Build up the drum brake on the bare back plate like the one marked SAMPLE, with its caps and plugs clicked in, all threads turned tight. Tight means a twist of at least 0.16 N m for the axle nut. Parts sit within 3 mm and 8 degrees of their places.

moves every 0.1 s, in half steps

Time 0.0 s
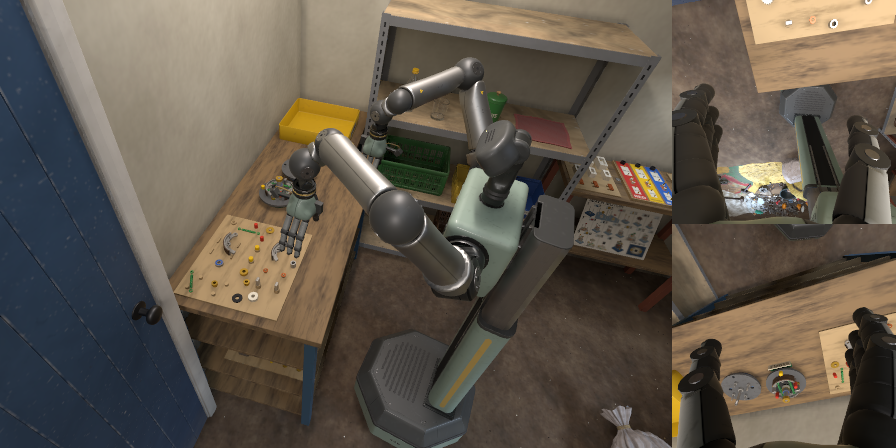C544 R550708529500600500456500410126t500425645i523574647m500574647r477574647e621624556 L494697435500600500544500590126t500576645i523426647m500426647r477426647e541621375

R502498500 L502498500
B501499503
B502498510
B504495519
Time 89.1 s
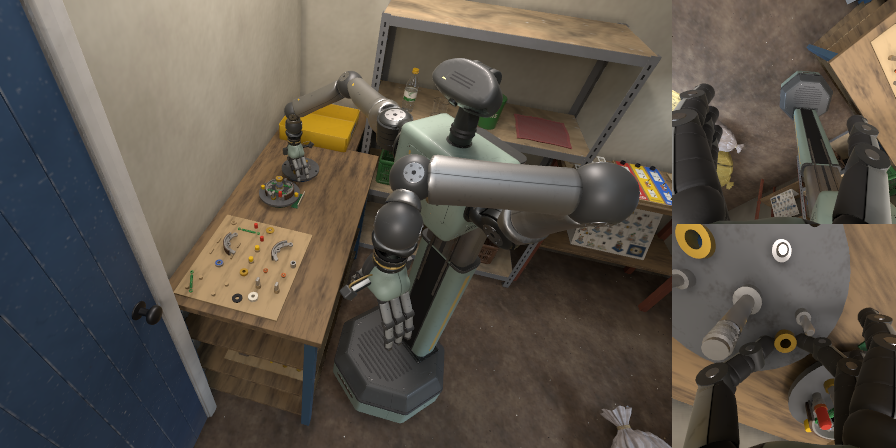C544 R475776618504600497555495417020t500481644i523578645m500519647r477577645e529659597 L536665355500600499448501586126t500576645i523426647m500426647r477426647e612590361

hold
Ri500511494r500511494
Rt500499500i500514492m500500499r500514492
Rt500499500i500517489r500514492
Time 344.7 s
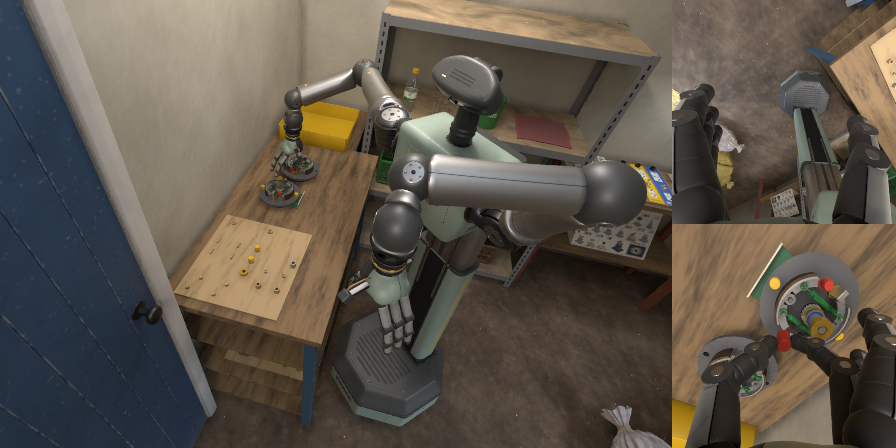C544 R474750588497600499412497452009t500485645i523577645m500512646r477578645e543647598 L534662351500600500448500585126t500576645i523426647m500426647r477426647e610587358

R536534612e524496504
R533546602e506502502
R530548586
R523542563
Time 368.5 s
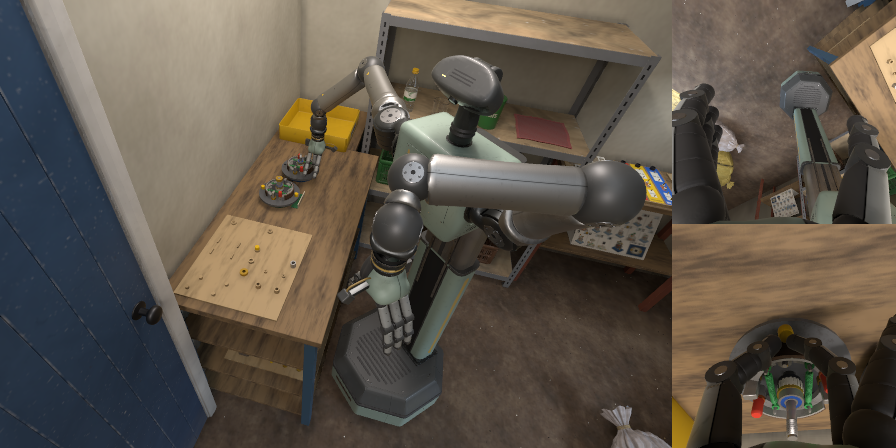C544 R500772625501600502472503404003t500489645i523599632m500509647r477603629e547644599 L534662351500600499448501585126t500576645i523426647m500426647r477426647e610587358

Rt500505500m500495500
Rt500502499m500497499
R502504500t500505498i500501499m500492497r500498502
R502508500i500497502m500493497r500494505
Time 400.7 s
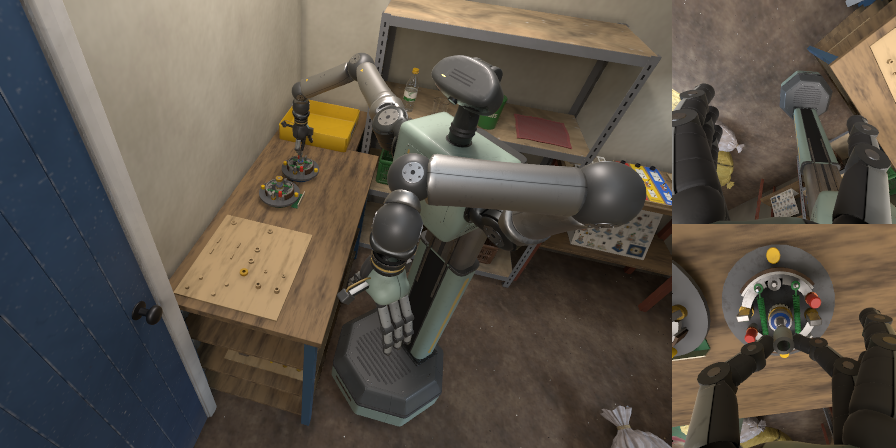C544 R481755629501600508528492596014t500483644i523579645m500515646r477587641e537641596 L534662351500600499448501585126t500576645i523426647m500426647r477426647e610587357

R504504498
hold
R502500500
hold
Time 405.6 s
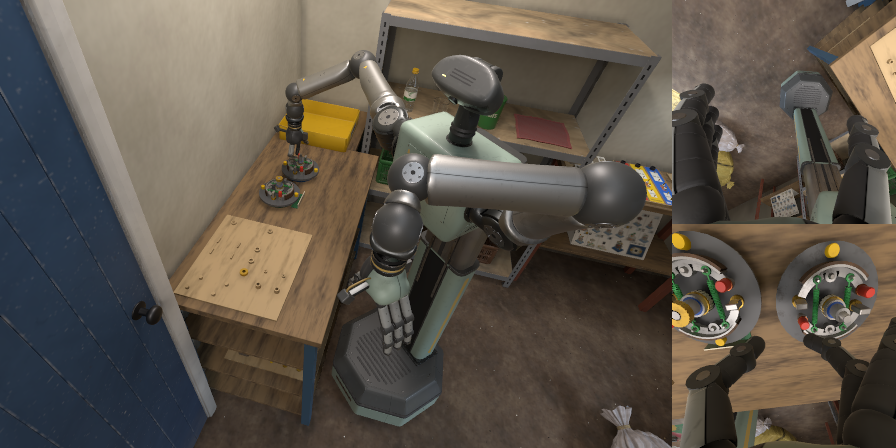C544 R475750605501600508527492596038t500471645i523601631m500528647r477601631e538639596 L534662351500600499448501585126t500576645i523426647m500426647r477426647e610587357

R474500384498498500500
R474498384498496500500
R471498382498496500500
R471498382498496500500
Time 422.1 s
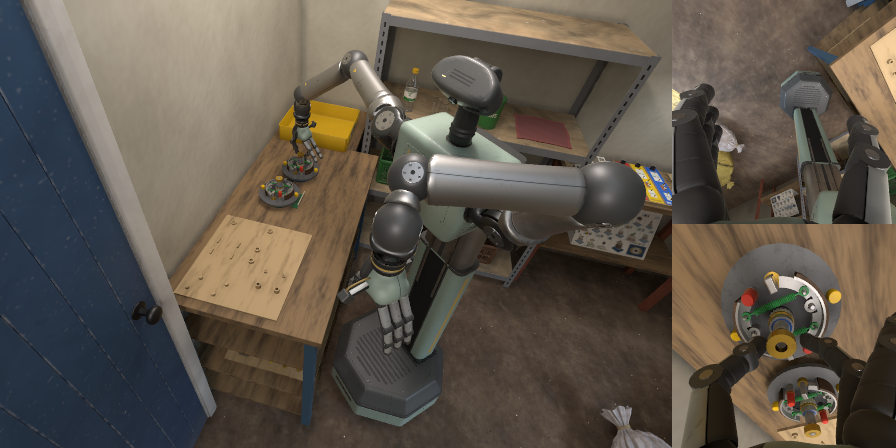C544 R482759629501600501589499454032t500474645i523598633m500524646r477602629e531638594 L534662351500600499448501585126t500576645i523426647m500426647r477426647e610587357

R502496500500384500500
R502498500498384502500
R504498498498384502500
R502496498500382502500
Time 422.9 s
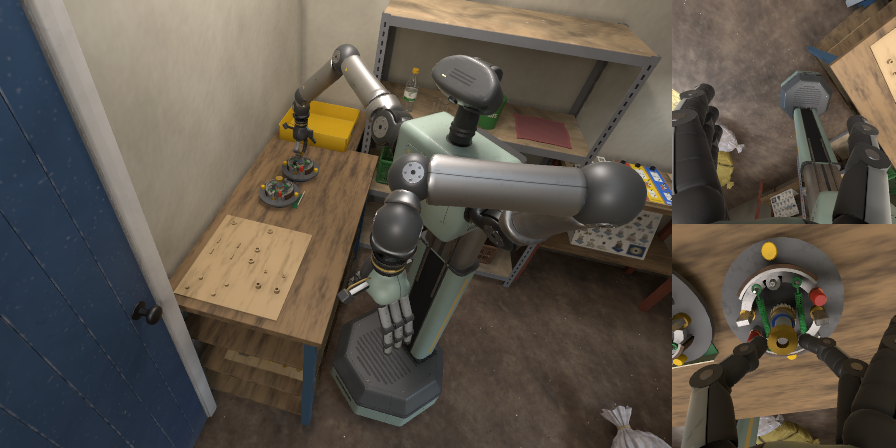C544 R481759629502600502538498593030t500475645i523600632m500523646r477602629e522632589 L534662351500600499448501585126t500576645i523426647m500426647r477426647e610587357

R504496498500452500500t500504500m500497500
Rt500504500m500502501
R502498500
Rt500501499m500497499
Rt500504498i500499501m500491497r500496504
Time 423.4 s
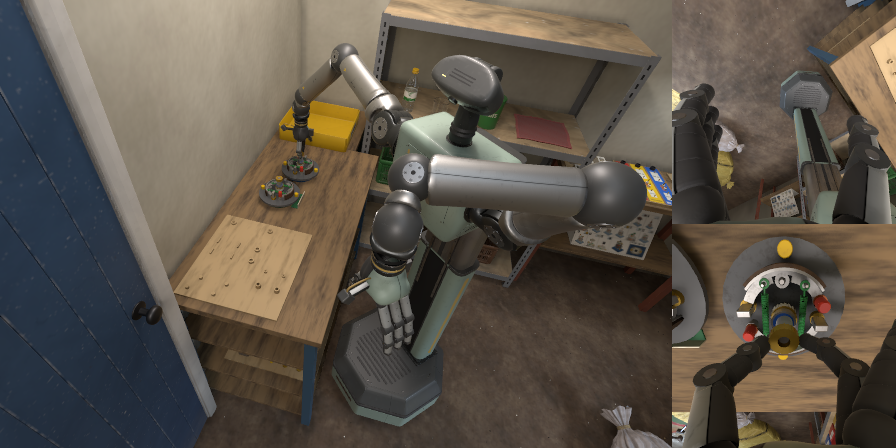C544 R481759629502600502517498599027t500478645i523602630m500522647r477603629e521631588 L534662351500600500448500585126t500576645i523426647m500426647r477426647e610587357

Rt500505498i500494505m500490497r500494505
Ri500492507r500494505
R502498500500522500500t500506499i500492506r500494505
R502498500500568500500i500493505r500494505
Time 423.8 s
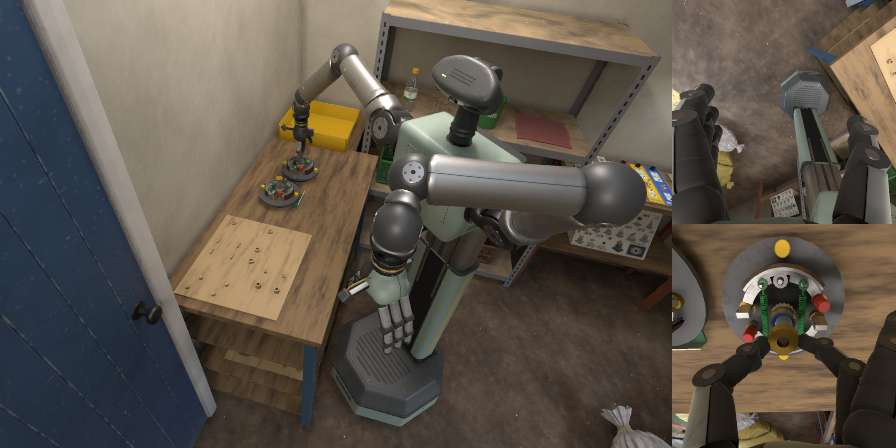C544 R481759629503600502524498597024t500478644i523595636m500520646r477597634e521632588 L534662351500600499448500585126t500576645i523426647m500426647r477426647e610587357

R502498500502602502500t500507498i500495504m500491497r500494505e523514514
R502498502502616500500t500508498m500489497r500493505
R502498504502618500500t500510497m500487496
R502498506502618500500t500511496m500486495
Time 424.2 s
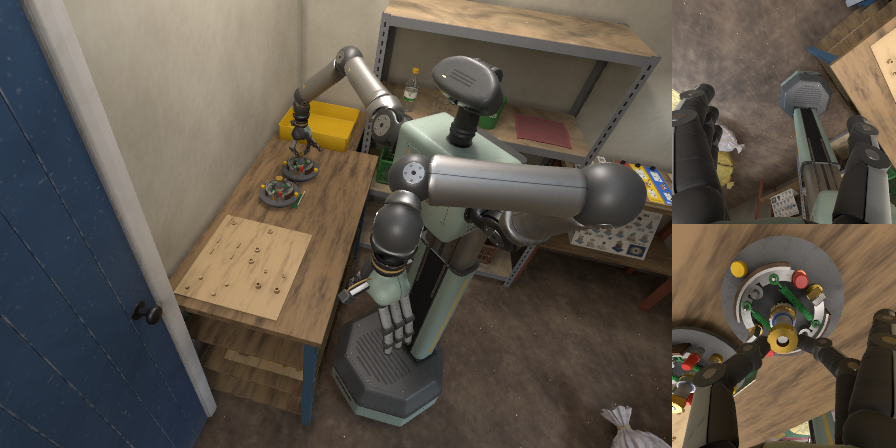C544 R481759629502600501587498549023t500478645i523589640m500519646r477590640e526635591 L534662350500600500448500585126t500576645i523426647m500426647r477426647e610587358

R502498506502618500500t500513495m500484494r500498501
R504498506502618500500t500514495i500499500m500483494r500498501e521518513
R507498508502618498500t500513495r500498501
R509498507502618498500i500498501r500497502
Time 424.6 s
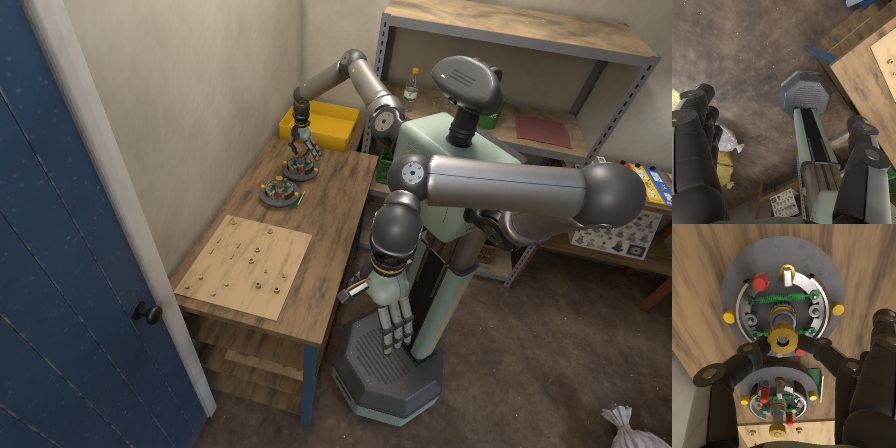C544 R480759628501600500593499463022t500479644i523588640m500518646r477587641e530638593 L534662350500600500448500585126t500576645i523426647m500426647r477426647e610587357

R511498507502618498500i500495503r500497502
R510498505502618498500e521522511
R512498505502620498500e521524511
R514498503500620498500r500500499e519522509
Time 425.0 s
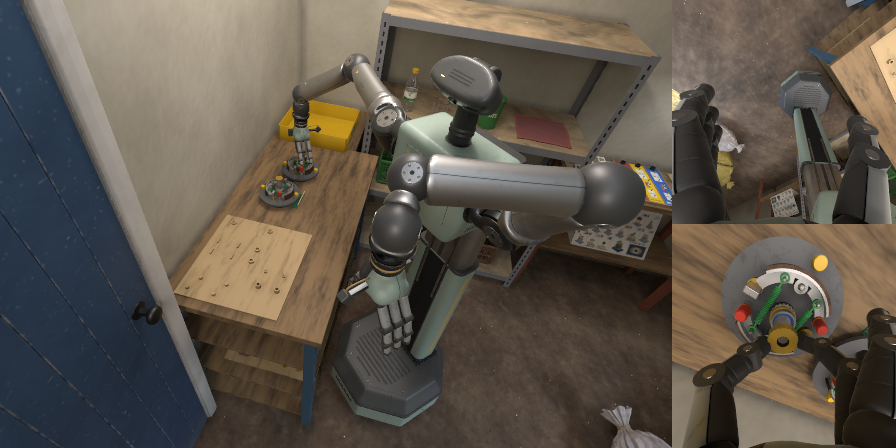C544 R480759629500600501530501405022t500479644i523584643m500518646r477584643e534642595 L534662351500600500448501585126t500576645i523426647m500426647r477426647e610587357

R514498501500618498500e515524507
R514498499502618498500i500499500r500500499e517522507
R514498497500618498500r500496502e512524505
R514498497500618498500i500499500r500494503e508526503
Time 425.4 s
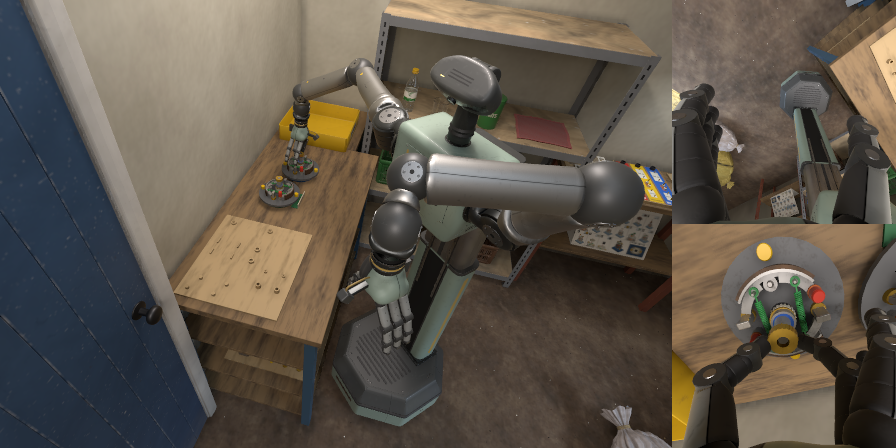C544 R480759630499600502445501416022t500479644i523582643m500519646r477583642e538647597 L534662351500600499448501585126t500576645i523426647m500426647r477426647e610588357

R512498495500620498500i500497501e508528503
R512498493500620498500e508526503
R510498493498616498500i500496502m500482493e504528504
R507498491498618498500
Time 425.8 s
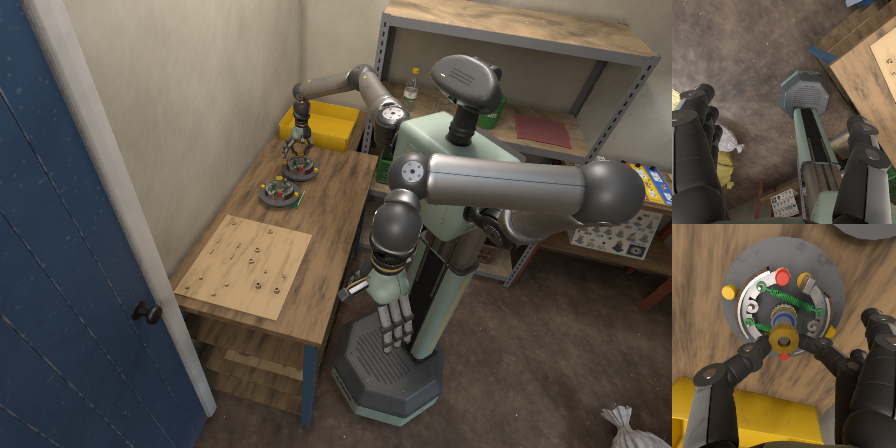C544 R481759630500600503400500491022t500480644i523580644m500519646r477578645e541653598 L534662351500600499448501585126t500576645i523426647m500426647r477426647e610588357

R503498492500616498500
R501498492500618500500
R499496492500594500500
R499496492498548500500
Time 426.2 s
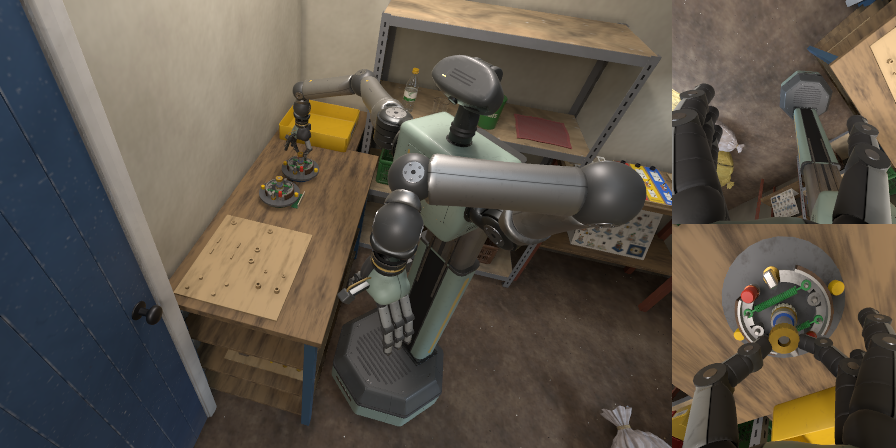C544 R482759630501600503421499561022t500480644i523578645m500519646r477578645e542657598 L534662351500600499448501585126t500576645i523426647m500426647r477426647e610588357

hold
R498496494500502500500
hold
hold
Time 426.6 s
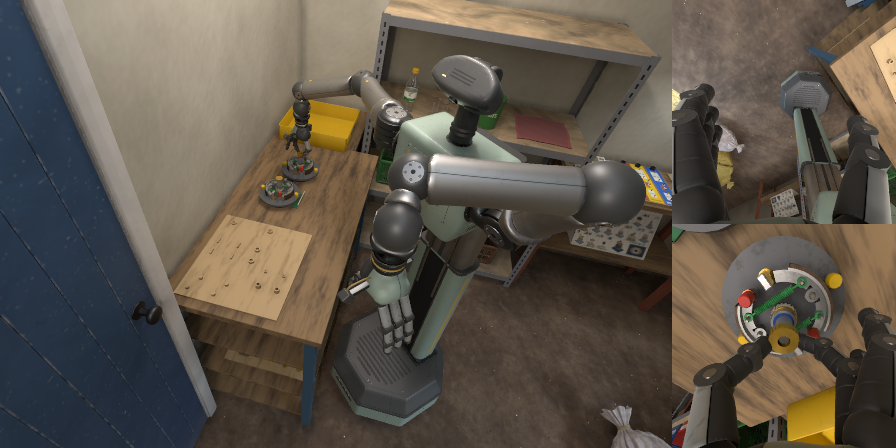C544 R482759630502600503430499571022t500480644i523578645m500519646r477578645e541657598 L534662351500600499448501585126t500576645i523426647m500426647r477426647e610587357

R502498498500500500500
hold
hold
hold
R502498500
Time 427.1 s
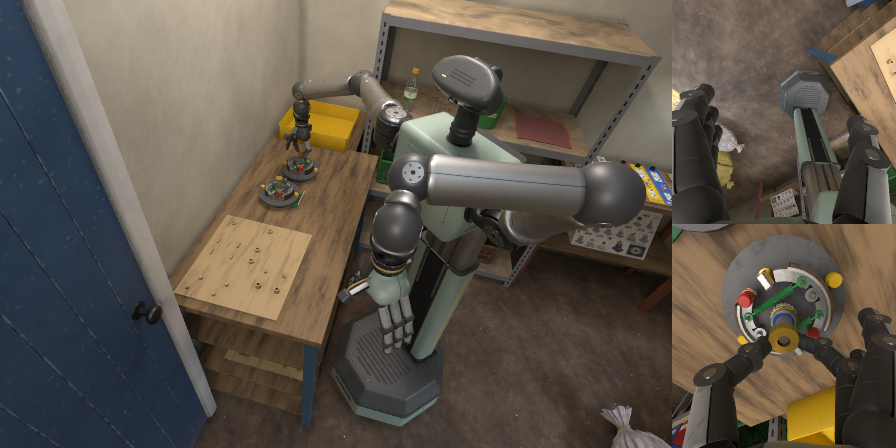C544 R482759630502600503430499571022t500480644i523578645m500519646r477578645e541657598 L534662351500600499448501585126t500576645i523426647m500426647r477426647e610587357

hold
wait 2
R500496496t500509497m500486495
R495496492498492502500t500503499m500495499
R497496492498450502500t500499500m500501500
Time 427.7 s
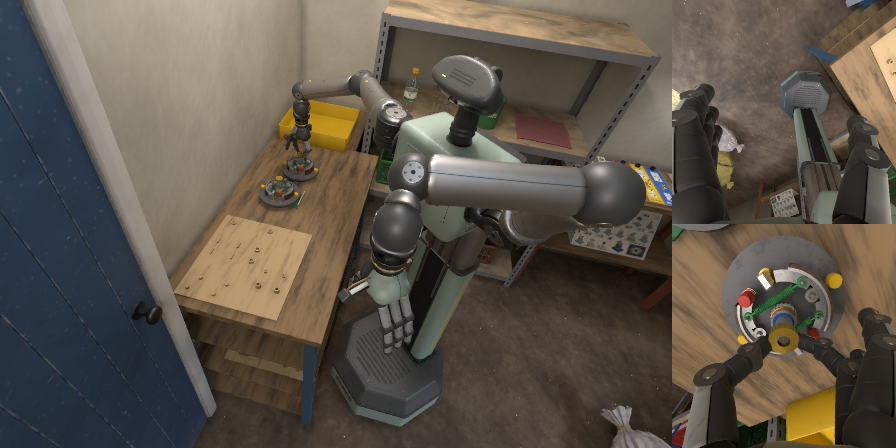C544 R482759630502600503428499569022t500479644i523578645m500519646r477578645e541657598 L534662351500600499448501585126t500576645i523426647m500426647r477426647e610587357

R500496494498406500500
R500498494500386500500t500499500
R502498494500382500500t500499500m500499500
R504498498500384500500t500498500m500501500e492480499
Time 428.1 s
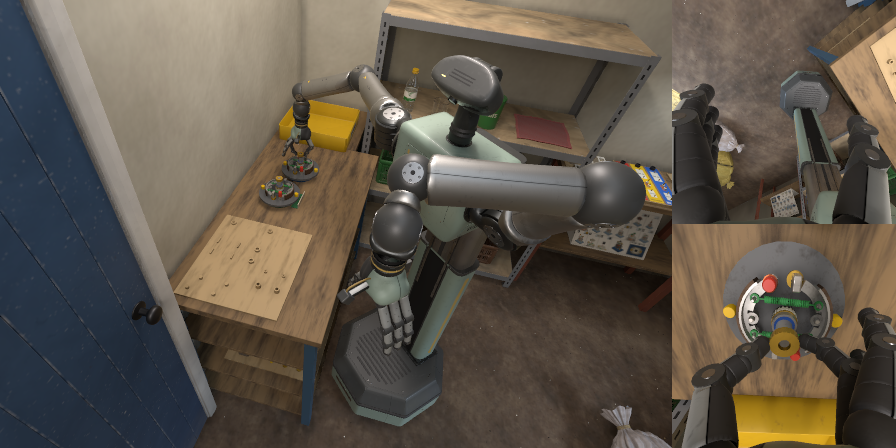C544 R481759629501600503400501498026t500477644i523578645m500522646r477578645e540651598 L534662350500600500448500585126t500576645i523426647m500426647r477426647e610587357

R506498502500382500500
R506498504500384500500
R504498502500386500500i500502499r500502499
R504498500498384500500
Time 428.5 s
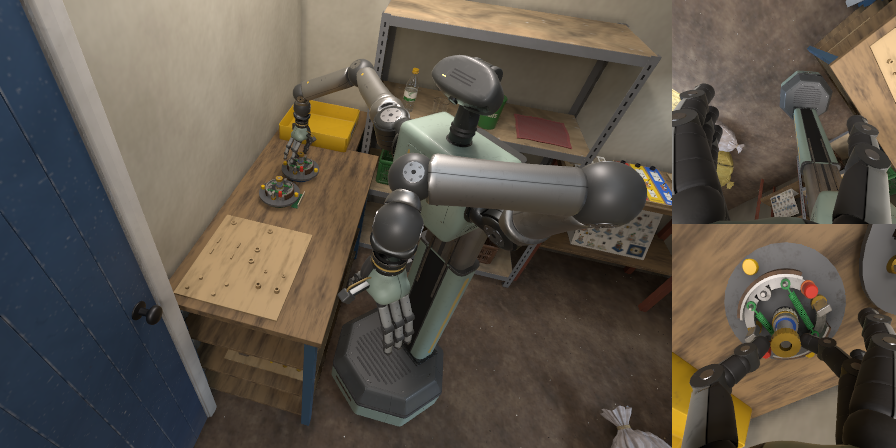C544 R482759629500600502439502421030t500476644i523578645m500524647r477578645e537646597 L534662351500600499448501585126t500576645i523426647m500426647r477426647e610587357

R504498500498384500500m500499499e488484495
R504498500500384502500i500504498r500504498
R502498500500384502500t500499500i500513493m500501500r500512493
R504496500500384500500i500514492r500514492
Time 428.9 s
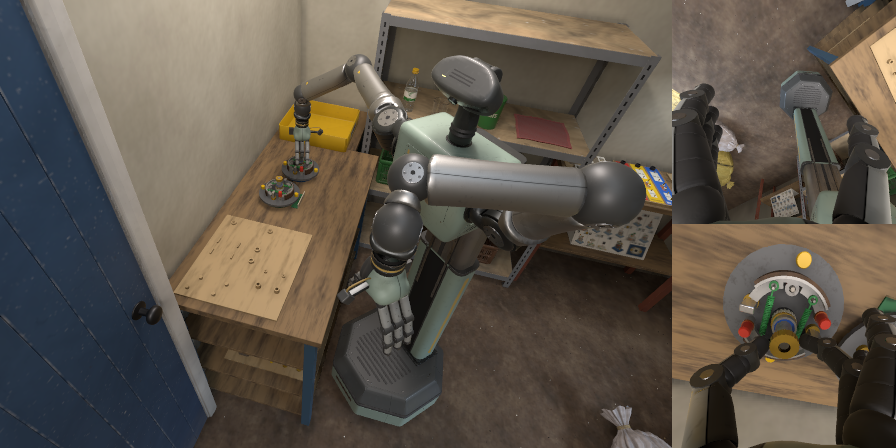C544 R482759630500600501523501403029t500476644i523583643m500523646r477583643e534642595 L534662351500600499448501585126t500576645i523426647m500426647r477426647e610587357

R502498500500384500500i500513491r500513492
R502498500500384500500i500509493r500510493
R502498500500386502500i500507495e483490493
R502498500498384502500t500499500i500506496r500505496
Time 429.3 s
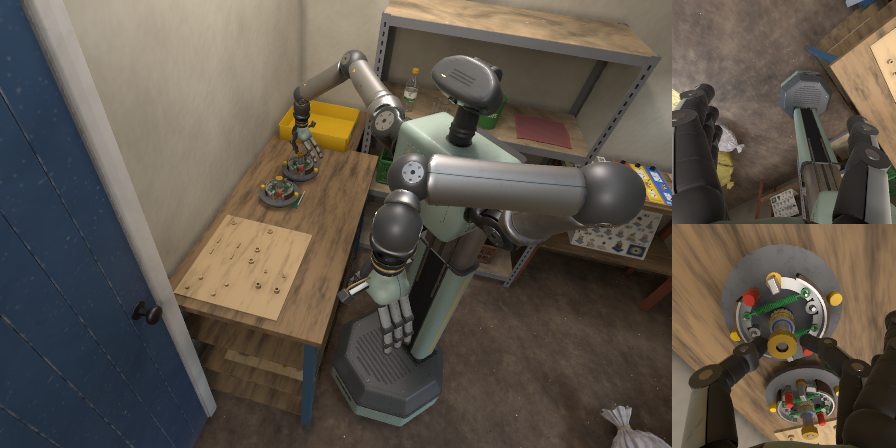C544 R481759630501600501585499447031t500475644i523595635m500524646r477596634e530638593 L534662351500600499448501585126t500576645i523426647m500426647r477426647e610587357

R504496498498386500500
R504496498500384500500
R502498498500384502500
R504498500500384502500
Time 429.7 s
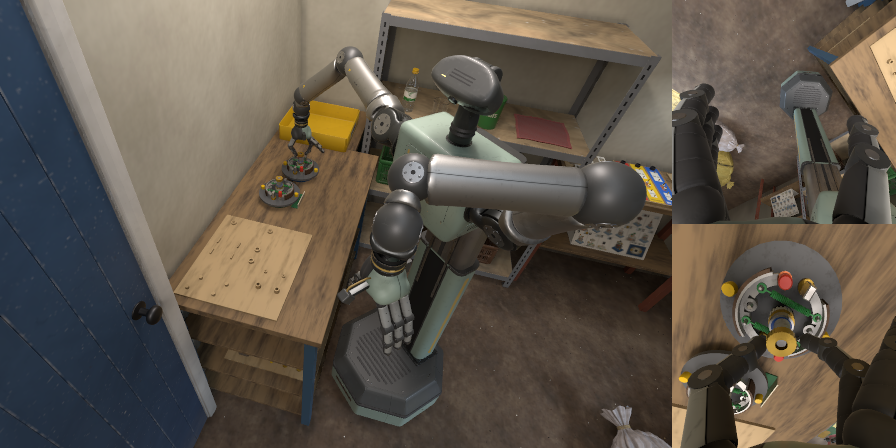C544 R481759629502600501591498542032t500474644i523600631m500524646r477600632e525634591 L534662351500600499448501585126t500576645i523426647m500426647r477426647e610587357

R504496500500384500500t500501501i500502498m500499501r500503497e483490489
R502496500498384500500t500501500m500498500r500503498
R502498500498392500500t500505499i500500499m500492498r500499500
R504498500500432500500t500510497i500498502m500485495r500494505
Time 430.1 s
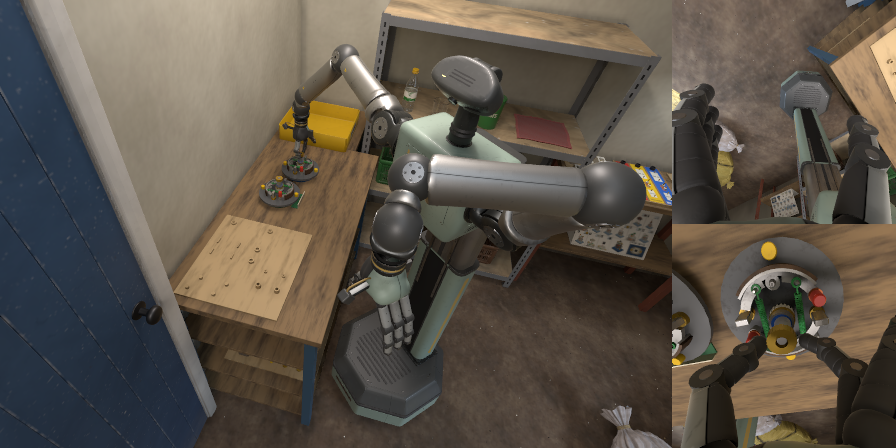C544 R481759630503600502528498596029t500475645i523600632m500522646r477602630e521632588 L534662351500600499448501585126t500576645i523426647m500426647r477426647e610587357

Rt500501500i500503497m500499500r500501499
Rt500500501m500500501r500503498
Rt500505499i500503498m500492498r500501500
Rt500511497i500498501m500483494r500494505
